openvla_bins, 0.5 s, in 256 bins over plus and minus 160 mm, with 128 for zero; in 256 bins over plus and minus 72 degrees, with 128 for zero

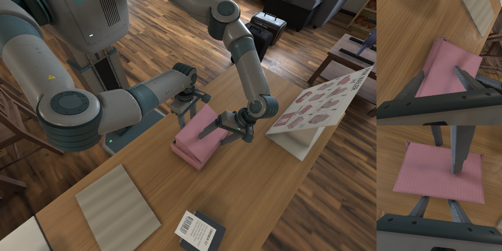R 0 -11 774, 6 58 81, -61 66 -43, 60. L 101 57 730, -49 44 75, -87 -29 -40, 100. Base. Camera 740, 2 -53 -85

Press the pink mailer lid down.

106 107 126 128 128 128 120 122 134 138 126 150 115 199 128 128 128
